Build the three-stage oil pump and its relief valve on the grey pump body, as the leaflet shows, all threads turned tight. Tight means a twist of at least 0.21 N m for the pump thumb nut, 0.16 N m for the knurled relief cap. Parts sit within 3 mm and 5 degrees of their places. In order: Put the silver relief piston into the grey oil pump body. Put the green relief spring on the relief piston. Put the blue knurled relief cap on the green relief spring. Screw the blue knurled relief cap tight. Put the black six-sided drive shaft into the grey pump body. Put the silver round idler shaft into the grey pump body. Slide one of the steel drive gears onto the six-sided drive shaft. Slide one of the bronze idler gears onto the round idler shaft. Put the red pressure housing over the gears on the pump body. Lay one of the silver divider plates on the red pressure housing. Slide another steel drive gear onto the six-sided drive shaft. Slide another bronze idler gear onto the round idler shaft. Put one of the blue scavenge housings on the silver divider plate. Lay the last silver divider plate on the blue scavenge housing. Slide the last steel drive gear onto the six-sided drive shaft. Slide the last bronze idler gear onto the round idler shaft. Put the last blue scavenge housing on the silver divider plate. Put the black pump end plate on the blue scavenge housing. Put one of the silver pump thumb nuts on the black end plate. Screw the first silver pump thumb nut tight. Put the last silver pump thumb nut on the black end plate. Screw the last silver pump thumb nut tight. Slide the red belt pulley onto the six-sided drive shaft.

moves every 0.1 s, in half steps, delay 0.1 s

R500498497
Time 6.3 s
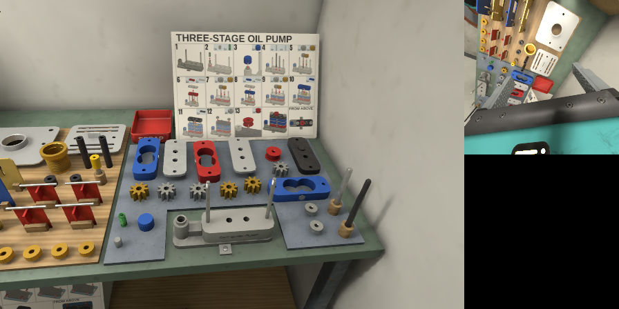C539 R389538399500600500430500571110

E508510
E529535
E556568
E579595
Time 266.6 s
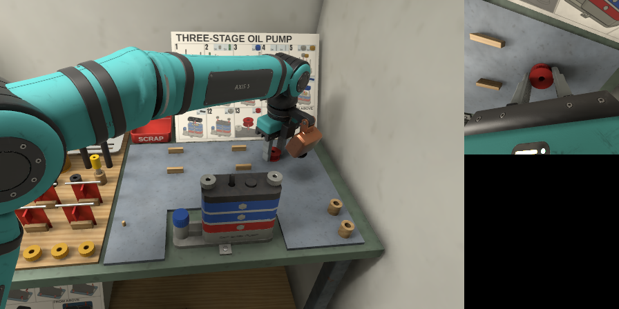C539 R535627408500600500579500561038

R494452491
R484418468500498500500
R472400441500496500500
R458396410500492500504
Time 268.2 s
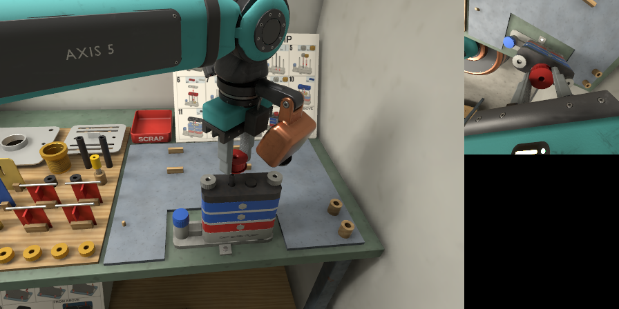C539 R506584346500600500568500573038

hold
hold
hold
R497504500
R497514500
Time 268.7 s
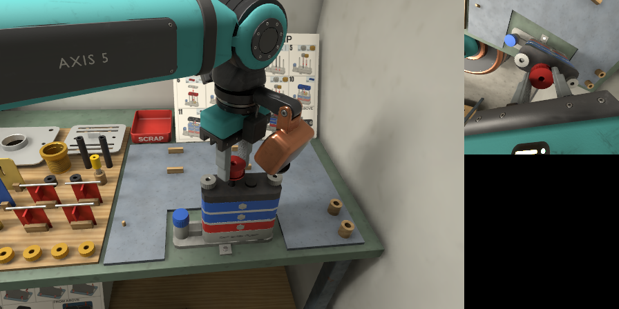C539 R505585346500600500568500574038

R499524499
R499530499
R499530499
R499526499
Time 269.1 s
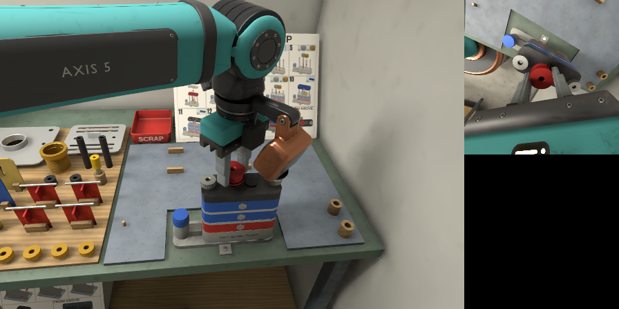C539 R505591346500600500568500574038

R499514499
hold
R497500500
hold
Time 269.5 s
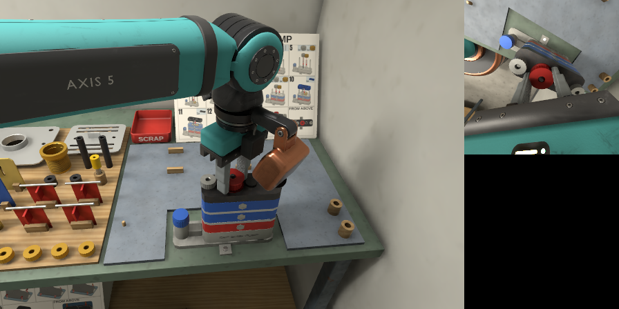C539 R505593346500600500568500574038

hold
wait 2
R499498499499500499514
hold
hold
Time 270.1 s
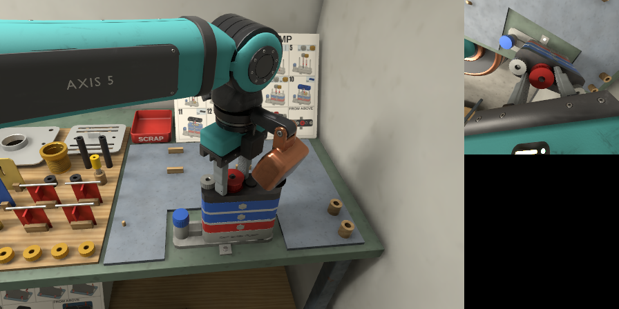C539 R505593346501600500568500574052

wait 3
R499480499
R499462499
R499434499
R497416500500500500514
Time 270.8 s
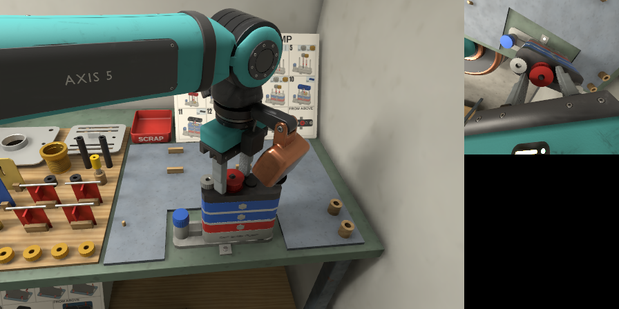C539 R505589346501600500568500574052

R497410500
R497418500500500500515
R499438499
R499456499
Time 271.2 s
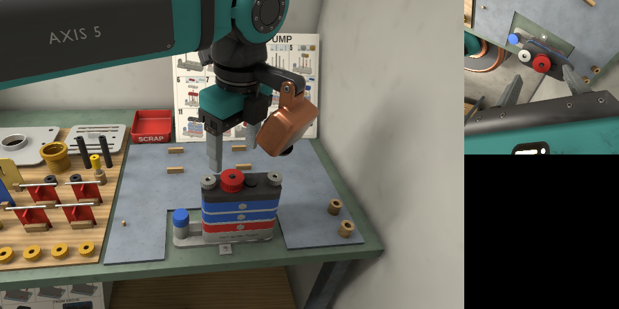C539 R505574346501600500568500574080

R499476499
hold
hold
hold
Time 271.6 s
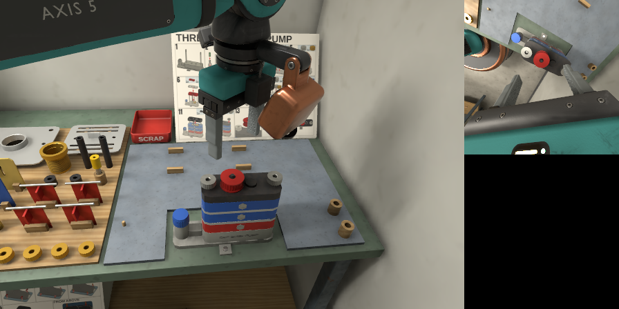C539 R505571346501600500568500574080

hold
hold
hold
hold
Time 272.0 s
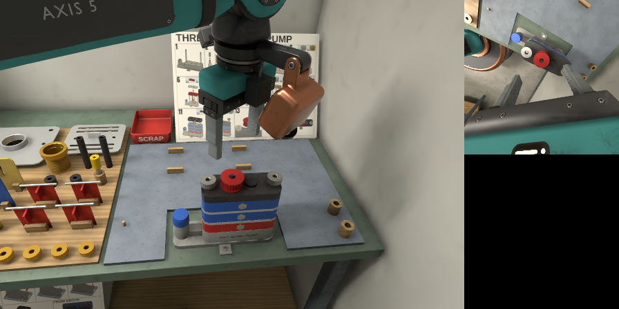C539 R505571346501600500568500574080

hold
hold
